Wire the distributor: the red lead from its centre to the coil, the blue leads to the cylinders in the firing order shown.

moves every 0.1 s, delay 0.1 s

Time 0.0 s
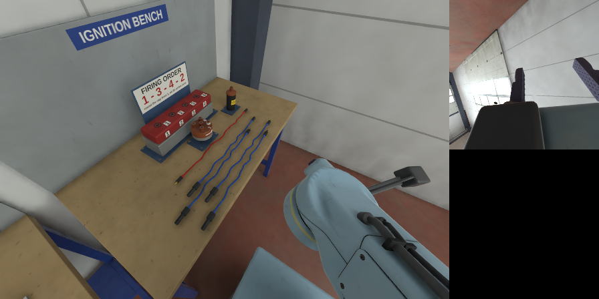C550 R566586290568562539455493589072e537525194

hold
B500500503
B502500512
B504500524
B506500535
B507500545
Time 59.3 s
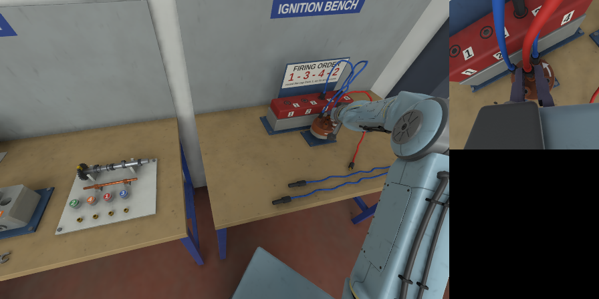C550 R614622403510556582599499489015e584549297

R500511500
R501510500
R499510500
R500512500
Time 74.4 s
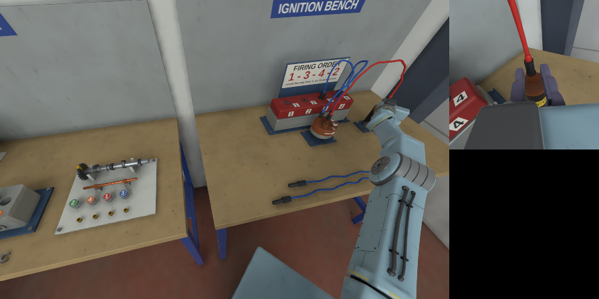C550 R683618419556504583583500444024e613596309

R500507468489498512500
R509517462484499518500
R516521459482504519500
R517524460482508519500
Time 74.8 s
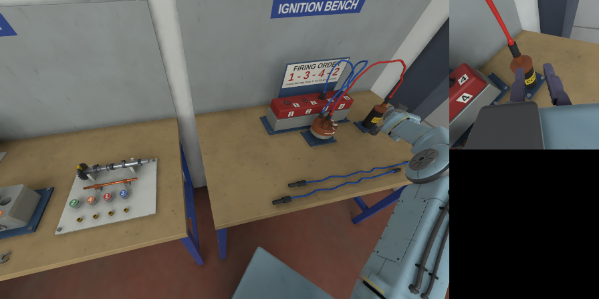C550 R683620405551526582583507445029e617578298

R516524463482513517500
R518523463483517515500
R515520467484519514500e481506519
R515519469485521513500e487515518
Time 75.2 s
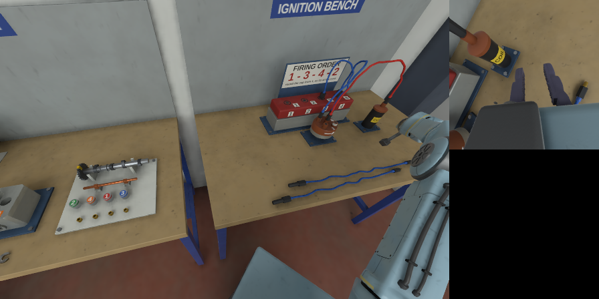C550 R690631388553559561569511429029e612573300

R513519471487523511500
R510519474488524509500
R510520476489522508500
R509522479491519507500
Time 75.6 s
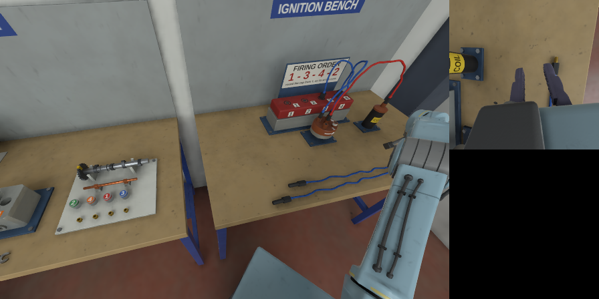C550 R696639375556577529540505409029e607581307

R507521484495513505500
R505515489498506502500
R503508494
R501503498499501500500
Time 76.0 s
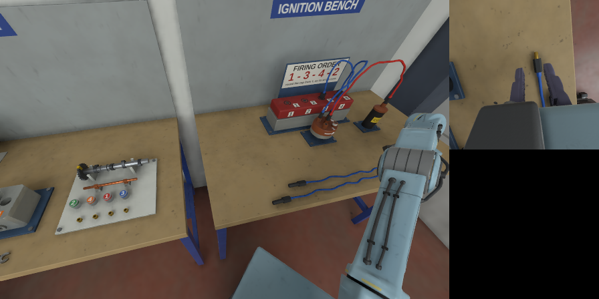C550 R699647367554583512521500402029e610590309

hold
hold
R500507498
R501514496
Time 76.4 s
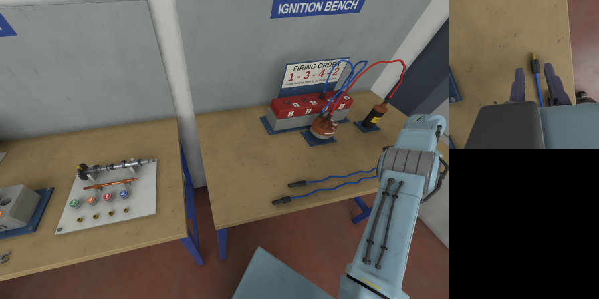C550 R700647366554583510520499402029e610591309

R501518495
R500519496
R500516498
R500511500
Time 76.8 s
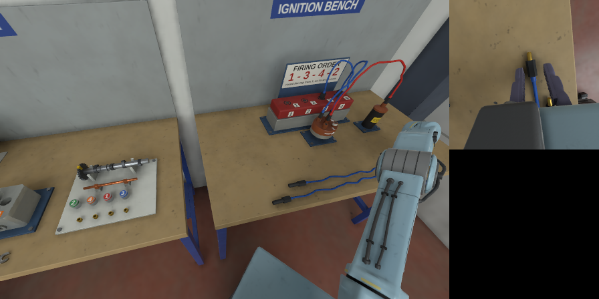C550 R700655365554583510520499402029e610592310

hold
hold
R500500500500500500471
hold
hold
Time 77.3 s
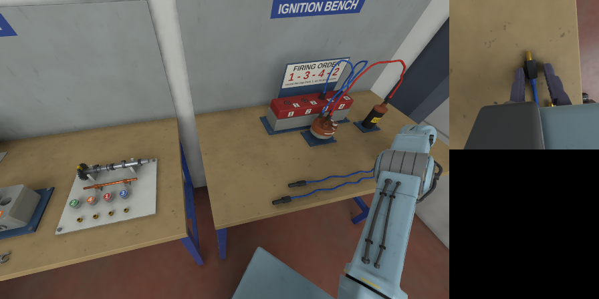C550 R700657365554583510520499402029e610593310

hold
hold
hold
hold
